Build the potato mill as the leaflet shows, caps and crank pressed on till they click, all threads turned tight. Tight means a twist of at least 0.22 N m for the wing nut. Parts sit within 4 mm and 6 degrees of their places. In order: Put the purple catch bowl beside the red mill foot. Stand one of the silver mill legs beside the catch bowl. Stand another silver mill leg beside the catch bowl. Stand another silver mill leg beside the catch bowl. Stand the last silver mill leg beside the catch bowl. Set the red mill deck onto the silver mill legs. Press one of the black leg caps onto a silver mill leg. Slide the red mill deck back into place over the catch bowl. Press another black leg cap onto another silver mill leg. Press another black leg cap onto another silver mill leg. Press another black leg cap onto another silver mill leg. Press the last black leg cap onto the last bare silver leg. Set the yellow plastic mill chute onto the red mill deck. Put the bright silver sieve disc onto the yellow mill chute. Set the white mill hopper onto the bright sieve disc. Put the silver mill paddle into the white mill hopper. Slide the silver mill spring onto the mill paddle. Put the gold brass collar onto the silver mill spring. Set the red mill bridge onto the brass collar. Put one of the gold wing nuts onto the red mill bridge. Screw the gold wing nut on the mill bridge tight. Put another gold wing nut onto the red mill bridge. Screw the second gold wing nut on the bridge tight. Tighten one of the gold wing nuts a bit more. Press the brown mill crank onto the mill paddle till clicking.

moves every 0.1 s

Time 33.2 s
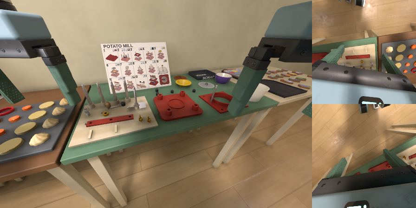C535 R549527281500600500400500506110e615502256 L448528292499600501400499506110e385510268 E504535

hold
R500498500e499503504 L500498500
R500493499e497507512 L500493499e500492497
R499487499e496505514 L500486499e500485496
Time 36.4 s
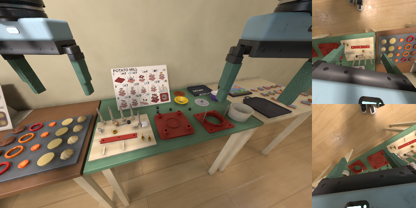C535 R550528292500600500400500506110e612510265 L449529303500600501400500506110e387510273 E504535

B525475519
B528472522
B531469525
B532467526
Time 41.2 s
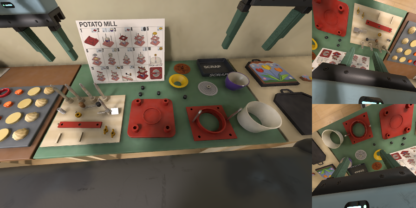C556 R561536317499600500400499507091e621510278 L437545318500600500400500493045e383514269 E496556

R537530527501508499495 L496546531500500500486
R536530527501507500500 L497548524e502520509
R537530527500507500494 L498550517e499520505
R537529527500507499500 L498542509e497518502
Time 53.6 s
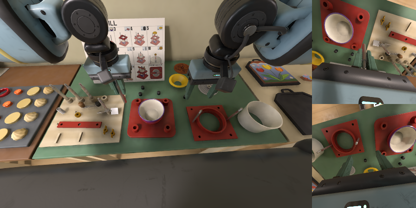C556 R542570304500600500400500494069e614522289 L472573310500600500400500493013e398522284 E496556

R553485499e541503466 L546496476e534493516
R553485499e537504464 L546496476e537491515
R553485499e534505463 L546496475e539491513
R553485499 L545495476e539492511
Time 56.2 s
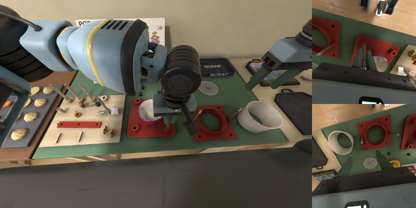C556 R582559304500600500400500494069e640527259 L514587290500600500400500494013e437524296 E496556

L500504500
hold
hold
L500505500
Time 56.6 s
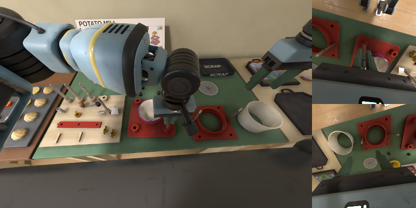C556 R582559304500600500400500494069e640527259 L514588290500600500400500494013e438525297 E496556

L500510500
L500512500
L499510500e502501500
L499506500e500500500
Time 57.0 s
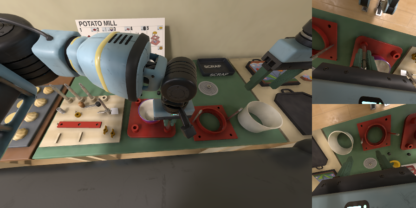C556 R582559304500600500400500494069e640527259 L514593290500600500400500494013e438527297 E496556

hold
hold
hold
hold
L500501500500500500513
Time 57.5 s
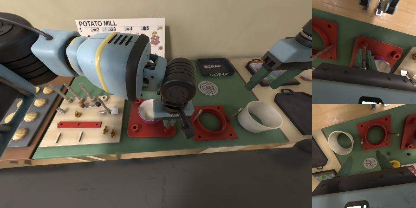C556 R582559304500600500400500494069e640527259 L514593290500600500400500494015e438527297 E496556

hold
L500500500
hold
hold
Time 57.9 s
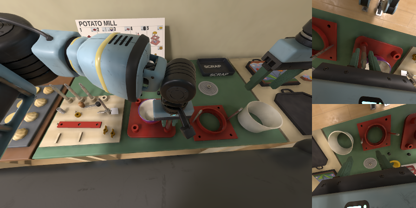C556 R582559304500600500400500494069e640527259 L514593290500600500400500494026e438527297 E496556

hold
hold
L500485500
L499470500
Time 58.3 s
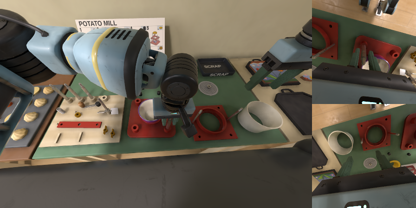C556 R582559304500600500400500494069e640527259 L514588289500600500400500494026e438526297 E496556

L496459502
L489455505
L473467511e473482493
L457484518
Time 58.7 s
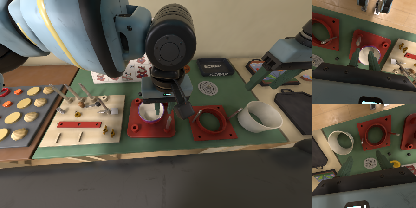C556 R582559304500600500400500494069e640527259 L505573293500600500400500494026e431517294 E496556

L450493521
L450496521500500501503
L450497521501500501500
L450497521e456504483
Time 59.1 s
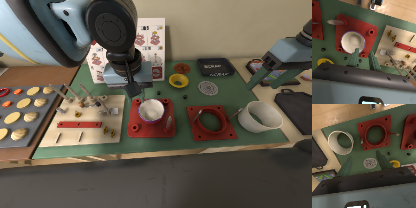C556 R582559304500600500400500494069e640527259 L483571302500600500400500494029e410519289 E496556

L450497521500500500500e460502481
L449497521
L450497521
L450497522
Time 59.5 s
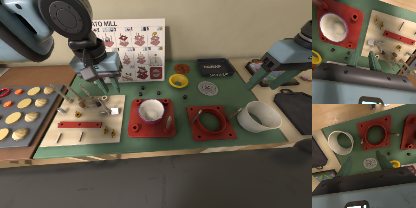C556 R582559304500600500400500494069e640527259 L460570312500600500400500494029e393522281 E496556

L450496522
L450497522501500500503e475504479
L450497521e479501480
L450497521
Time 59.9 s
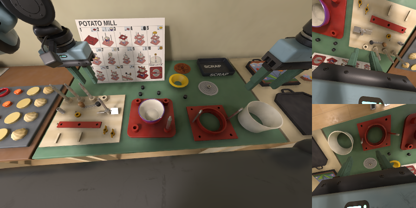C556 R582558304500600500400500494069e640527259 L438568321500600500400500494032e382523271 E496556

L451498521
L453502520
L468512514
L484519507
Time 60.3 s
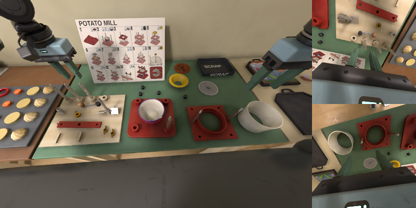C556 R582558304500600500400500494069e640527259 L421571328500600500400500494032e377526266 E496556

L495515503
hold
hold
hold
hold
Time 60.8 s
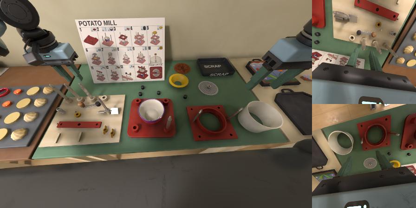C556 R582558304500600500400500494069e640527259 L420574328500600500400500494032e376528266 E496556

L501511500
L501523500e499506500
L500535500e498510499
L500539500
